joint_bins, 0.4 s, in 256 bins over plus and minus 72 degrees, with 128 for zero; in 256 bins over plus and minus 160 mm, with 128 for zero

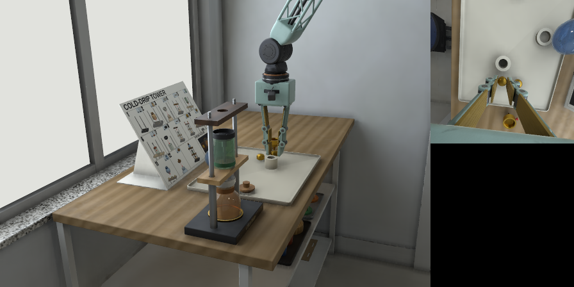R joints 15 63 83 0 33 -104, 901 -228 57, 0 0 -100, 100 -1 0, 27. Torso joints 235. Camera 482 1164 546, 40 -86 -31, -91 -41 -3

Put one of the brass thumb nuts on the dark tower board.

128 126 129 128 129 128 0 128
